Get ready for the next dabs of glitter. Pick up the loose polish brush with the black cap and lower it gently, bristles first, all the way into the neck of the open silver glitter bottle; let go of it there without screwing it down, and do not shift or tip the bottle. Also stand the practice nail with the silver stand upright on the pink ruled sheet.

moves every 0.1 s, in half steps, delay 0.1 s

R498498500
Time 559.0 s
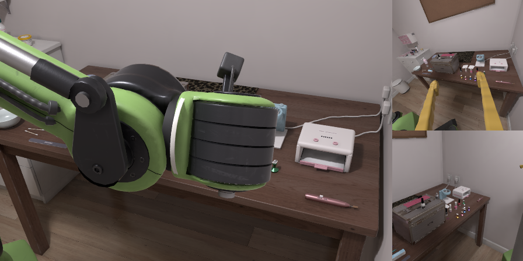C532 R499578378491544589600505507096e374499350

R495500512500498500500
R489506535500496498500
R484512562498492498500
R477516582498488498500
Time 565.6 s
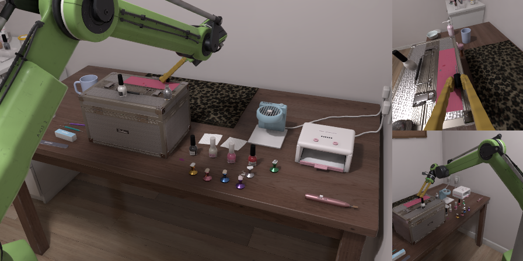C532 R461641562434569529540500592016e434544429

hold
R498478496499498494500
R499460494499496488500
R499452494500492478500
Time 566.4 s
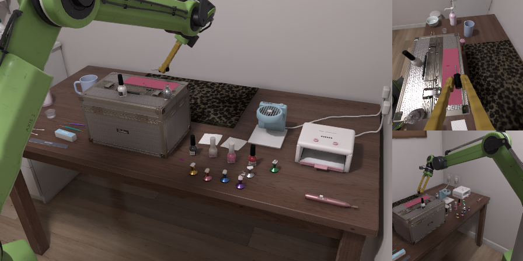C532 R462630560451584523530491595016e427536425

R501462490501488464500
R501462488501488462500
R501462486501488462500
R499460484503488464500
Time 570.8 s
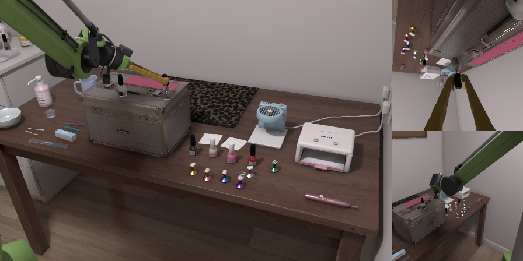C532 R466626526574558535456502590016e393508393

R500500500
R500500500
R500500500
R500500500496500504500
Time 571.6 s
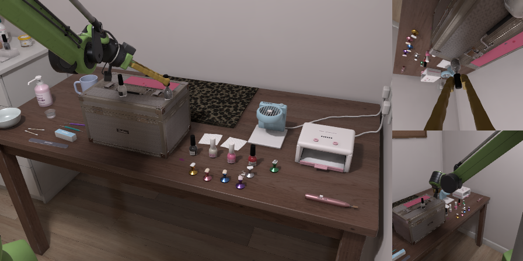C532 R467627527570563533456502590016e393508392

R498498500495500511500
R498498500
hold
hold
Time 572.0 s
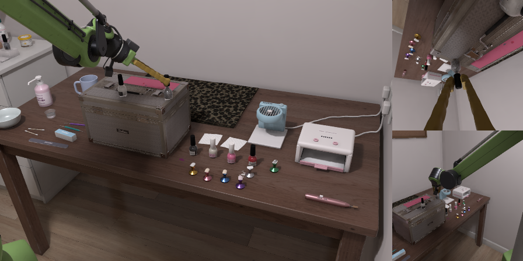C532 R467627527566569531456502590016e394507391

hold
hold
hold
hold
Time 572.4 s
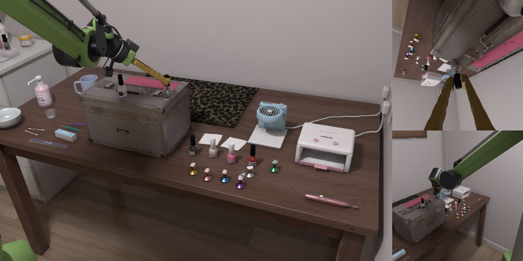C532 R467627527566568531456502590016e394507392

hold
hold
hold
hold
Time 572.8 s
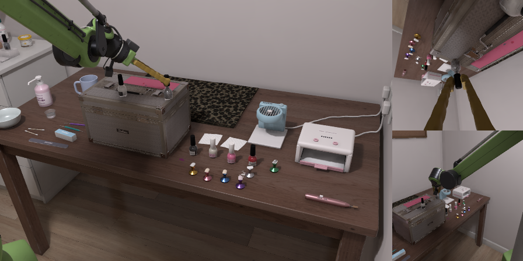C532 R467627527566568531456502590016e394507392

hold
hold
hold
hold
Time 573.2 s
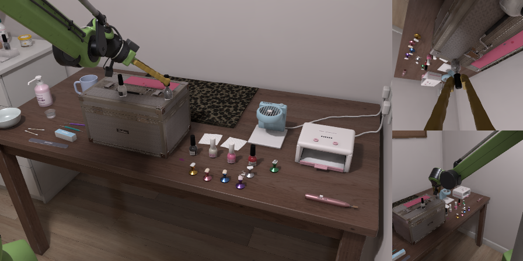C532 R467627527566568531456502590016e394507392

hold
hold
hold
hold
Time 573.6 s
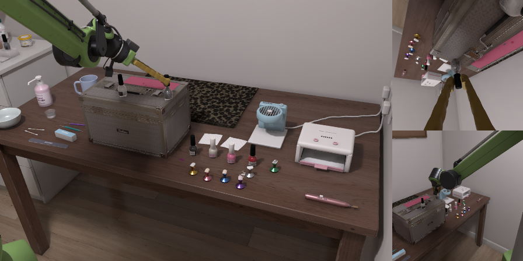C532 R467627527566568531456502590016e394507392

hold
hold
hold
hold
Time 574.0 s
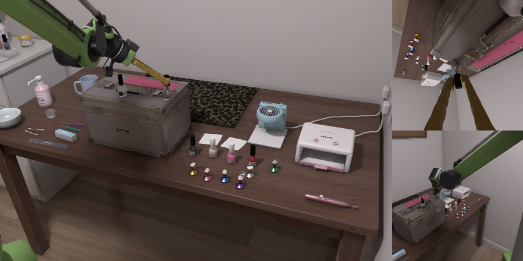C532 R467627527566568531456502590016e394507392

hold
hold
hold
hold
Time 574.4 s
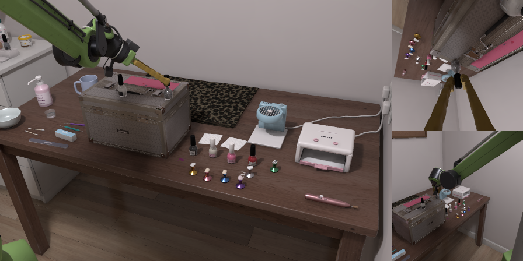C532 R467627527566568531456502590016e394507392

hold
hold
hold
hold
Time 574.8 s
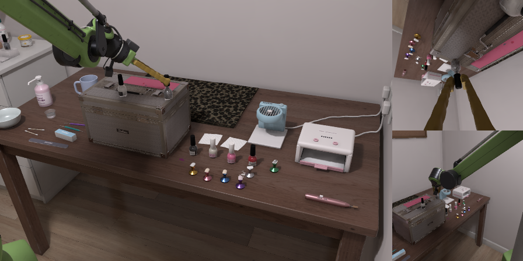C532 R467627527566568531456502590016e394507392

hold
hold
hold
hold
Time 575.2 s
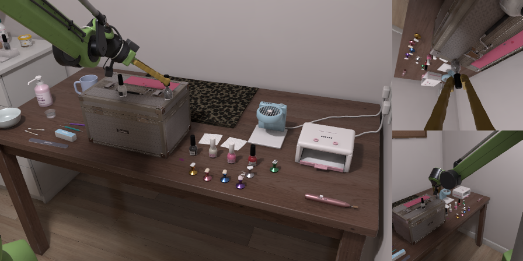C532 R467627527566568531456502590016e394507392

hold
hold
hold
hold
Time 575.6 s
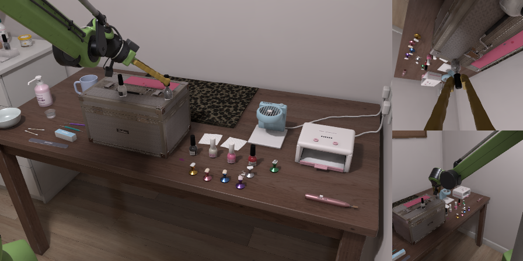C532 R467627527566568531456502590016e394507392

R498502500
R498504500
R498504500
R498502498
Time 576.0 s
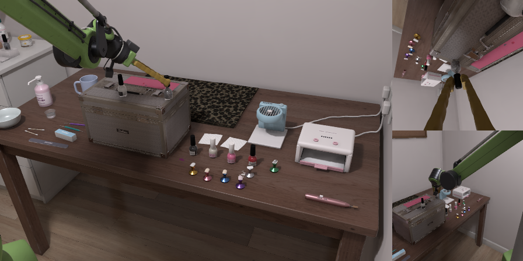C532 R467628527566568531456502590016e394508392

hold
R498500498498500502500
hold
hold
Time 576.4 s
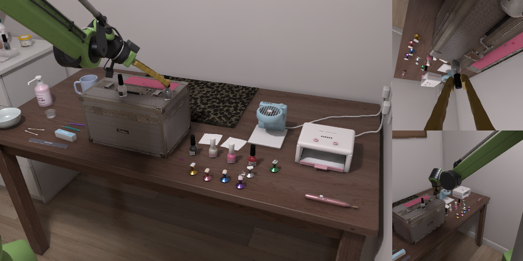C532 R467628527565569531456502590016e394508392

hold
hold
hold
hold
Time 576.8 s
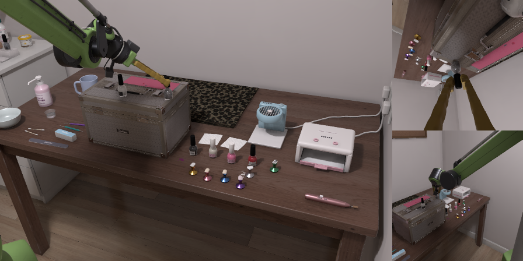C532 R467628527565569531456502590016e394508392

hold
hold
hold
hold
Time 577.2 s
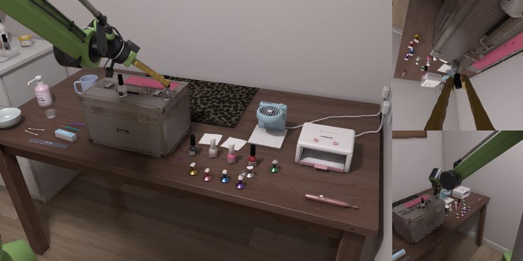C532 R467628527565569531456502590016e394508392

hold
hold
hold
R498500500500500500524
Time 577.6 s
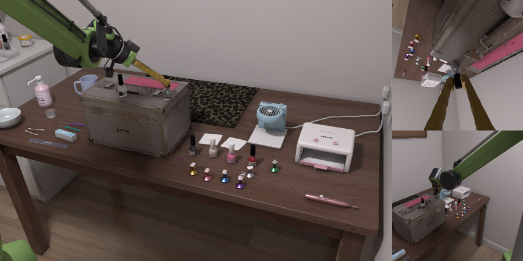C532 R467628527565569531456502590016e394508392

hold
hold
hold
hold
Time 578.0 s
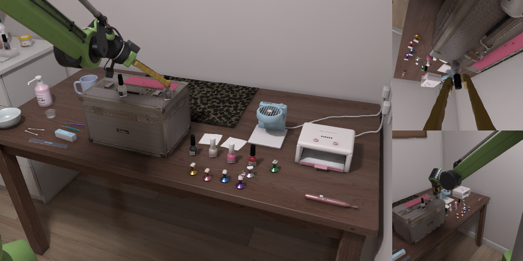C532 R467628527565569531456502590029e394508392

hold
hold
hold
hold
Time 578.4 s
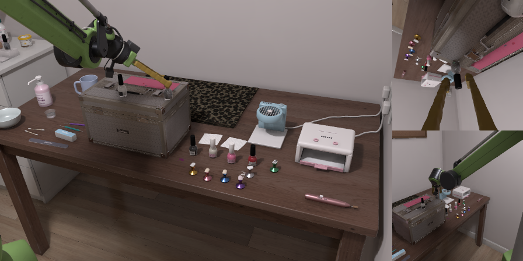C532 R467628527565569531456502590040e394508392

hold
hold
hold
hold
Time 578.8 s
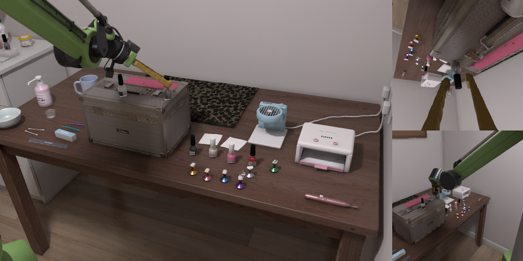C532 R467628527565569531456502590040e394508392

hold
hold
hold
hold
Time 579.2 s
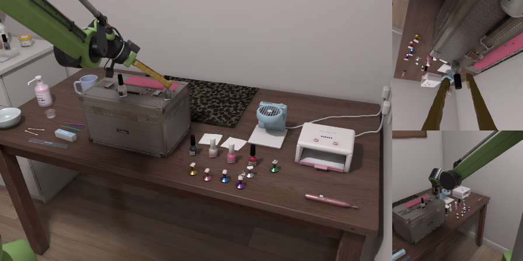C532 R467628527565569531456502590040e394508392

hold
hold
hold
hold
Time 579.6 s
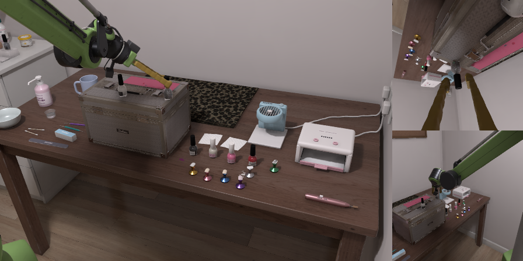C532 R467628527565569531456502590040e394508392

hold
hold
hold
hold
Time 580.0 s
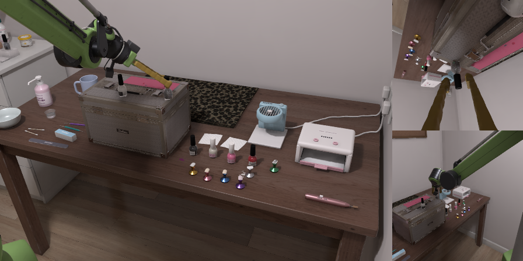C532 R467628527565569531456502590040e394508392

hold
hold
hold
hold
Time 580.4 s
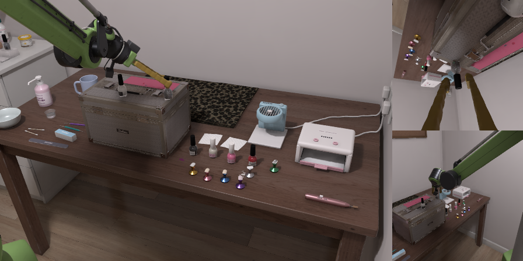C532 R467628527565569531456502590040e394508392

hold
hold
hold
hold
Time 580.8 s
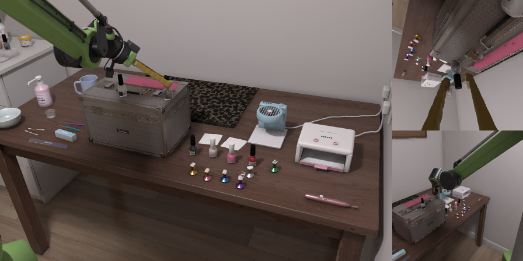C532 R467628527565569531456502590040e394508392

hold
hold
hold
hold
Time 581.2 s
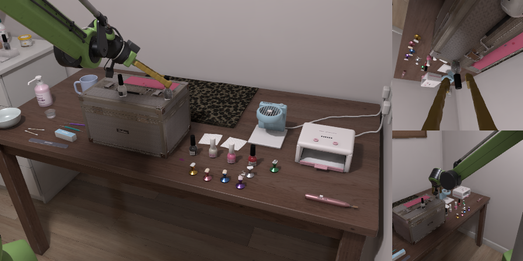C532 R467628527565569531456502590040e394508392

hold
hold
R475486486
R457476472
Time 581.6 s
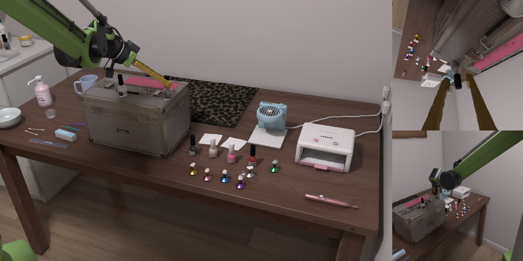C532 R467628527565569531456502590040e394508392

R480478454500502502500
R525492444499504506500
R564504436497508510500
R578508435495510512500
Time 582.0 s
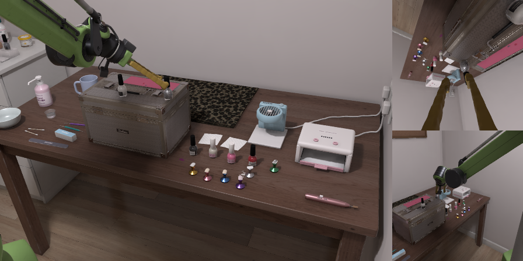C532 R467625516564571529457501590040e393505384

R587514438495512512500
R589514438495512514500
R589514438495512514500
R589516438495512512500
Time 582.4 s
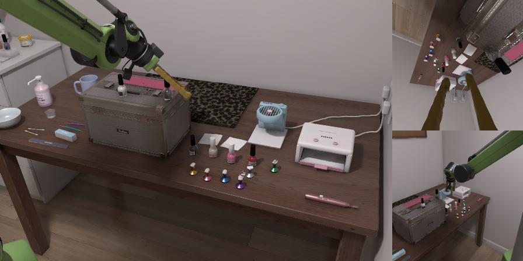C532 R486628503558579522465500594040e397504379

R587520438495514512500
R585528442495514512500
R584542448497512512500
R580554455495512512500
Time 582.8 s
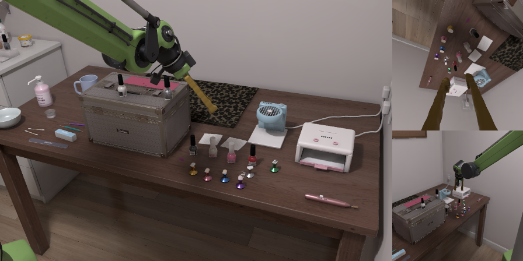C532 R507636489550585514474499597040e406505381

R571568461495512514500
R562580472495512512500
R551590481497510510500
R541596490497506506500
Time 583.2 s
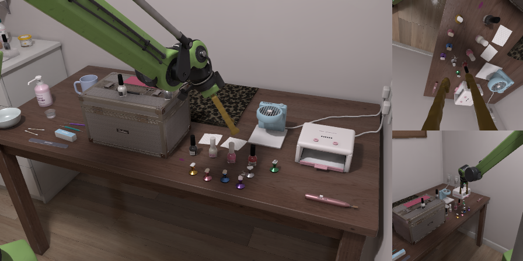C532 R520650483544590509481499598040e416510387

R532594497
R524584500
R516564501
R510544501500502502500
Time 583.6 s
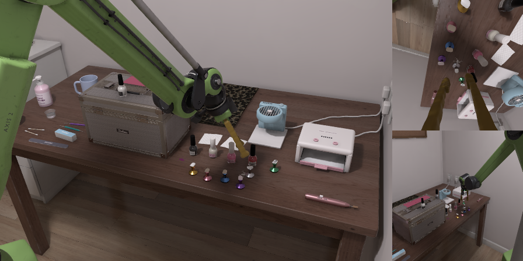C532 R527670483542591507483500599040e428519399

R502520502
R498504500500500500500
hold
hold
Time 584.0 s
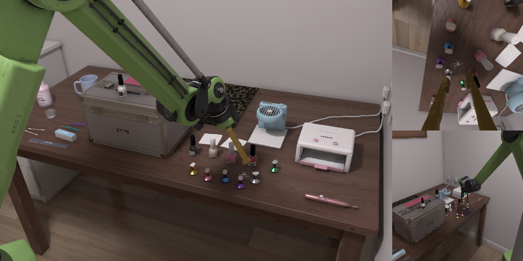C532 R528674483541591507484500599040e432522402

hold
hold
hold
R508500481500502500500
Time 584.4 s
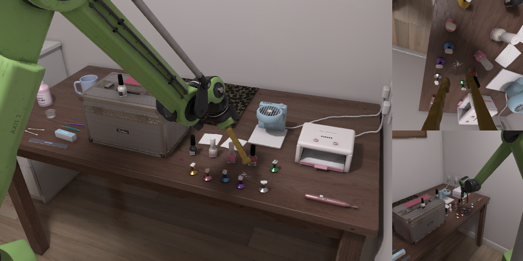C532 R528674483541591507484500599040e432522402

R520502458500504500500
R531504439500506500500
R534508433500508502500
R537520438500508502500
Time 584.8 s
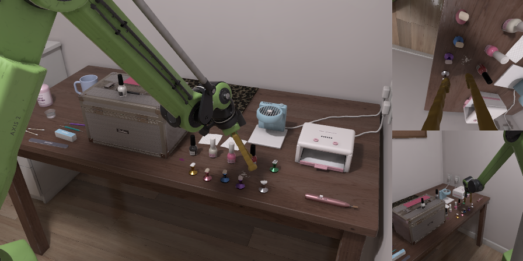C532 R534676472541591505488500599040e435521398

R538532450498508500500
R534542473
R527548490
R520542498500500500500
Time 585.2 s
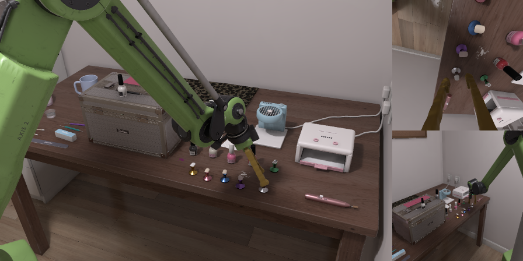C532 R541683465541591504491500600040e441525399

R512528501
R504512500
hold
hold
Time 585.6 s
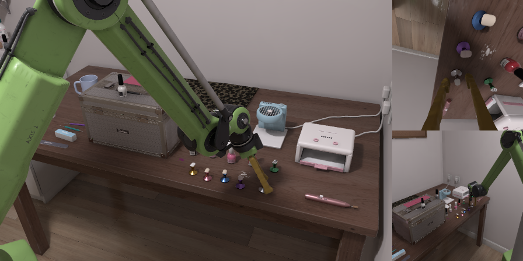C532 R543689465541591504491500600040e446529402

R498496500500500500460
hold
R498498500
hold
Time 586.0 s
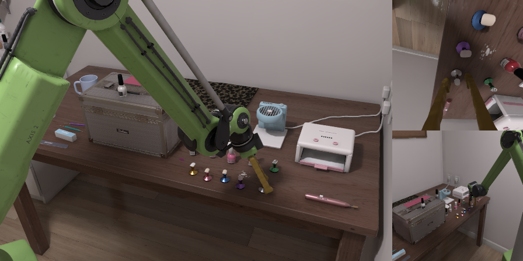C532 R543689465541591504491500600034e446529402

hold
hold
hold
hold
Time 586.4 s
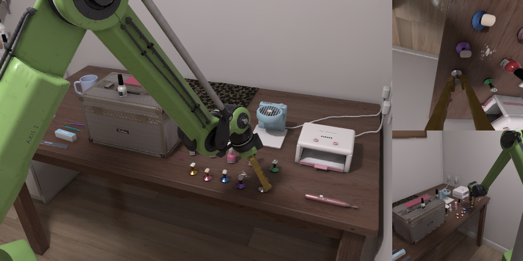C532 R543689465541591504491500600009e446529402

hold
hold
R498474500
R498446500
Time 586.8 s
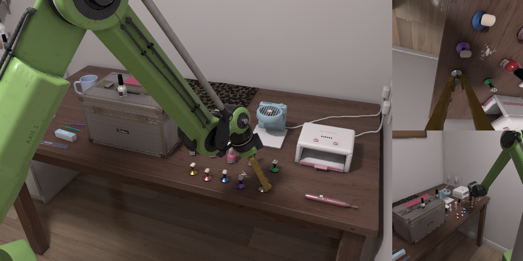C532 R543689465541591504491500600009e446529402

R498418498
R500402500
R498392500
R498388500500498498500
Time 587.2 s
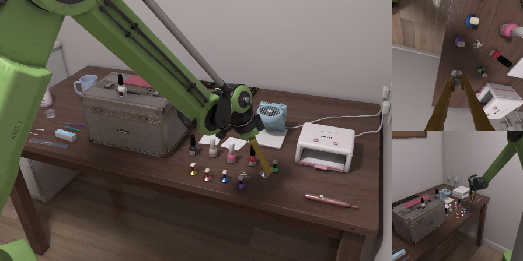C532 R543671465540592503491500600009e438522395

R498388500500494498500
R498388500502488498500
R496388502502482498500
R493388509502480498500
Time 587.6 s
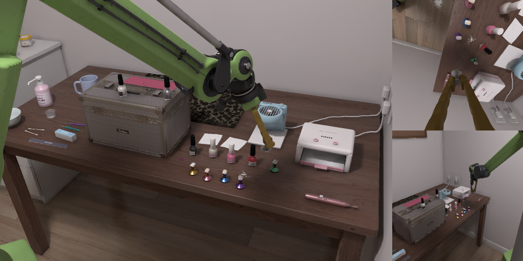C532 R543648465540591506485500599009e427512385

R482394522500480498500
R467404537500478498500
R449426557502478498500
R436448572502478498500
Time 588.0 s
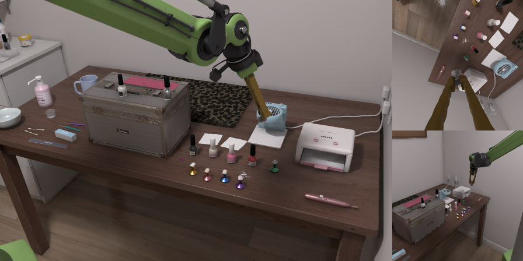C532 R536625473539591512468500595009e414506376

R429472581500478500500
R427488585500480500500
R425496585502480500500
R425498583502478502500
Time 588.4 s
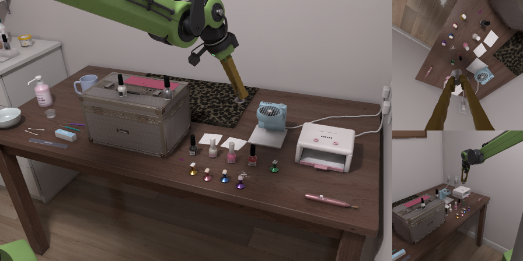C532 R521622490538591518455501589009e410506378

R425498583502478502500
R425498585502478502500
R423498585502478500500
R423498583500480500500
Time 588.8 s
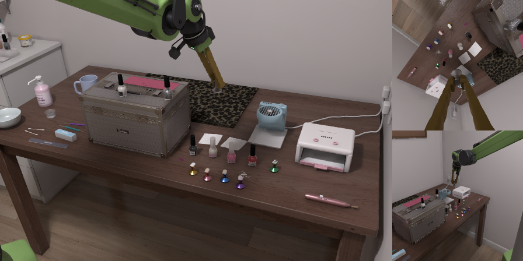C532 R508621506534591523443501582009e409506382

R423500583500480502500
R425500583502478502500
R431498579502480502500
R434500572502482502500
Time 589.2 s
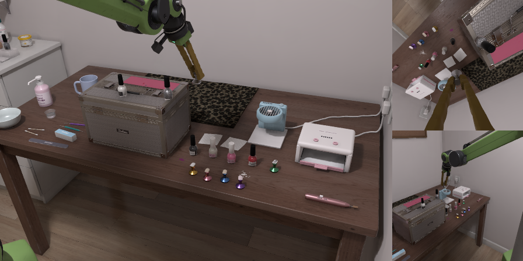C532 R492622524531591528431501573009e407508388

R443504563500484500500
R449506553500486500500
R452508549502486502500
R454512550502486502500
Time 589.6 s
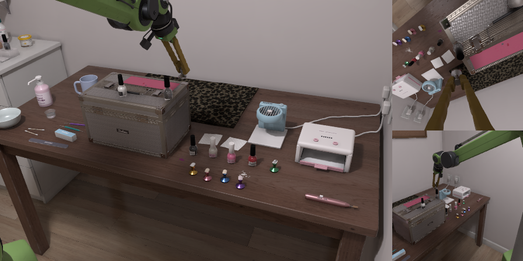C532 R480623537527591531424501565009e406510395

R456514548500490500500
R454518548500494500500
R456522546500496500500
R458524544
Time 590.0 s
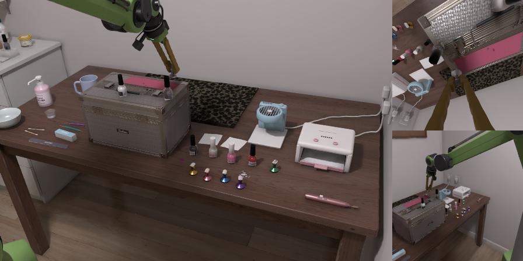C532 R471627548525591533420501560009e405513402

R465522537
R472516527
R485508513
hold
